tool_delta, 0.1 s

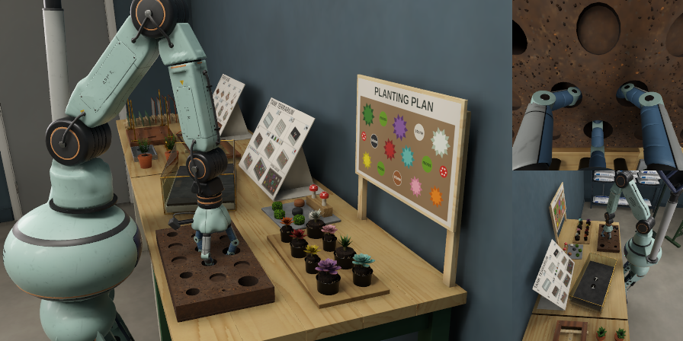R -128 603 1123, 0 100 0, 23 0 97, 38, tips 0 -26 145, 24 17 145, -23 13 145. Base. Camera 626, -1 32 95, 100 4 0

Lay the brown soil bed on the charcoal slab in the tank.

R500500495500500500485t500529484i467474475m535481475 B500500500
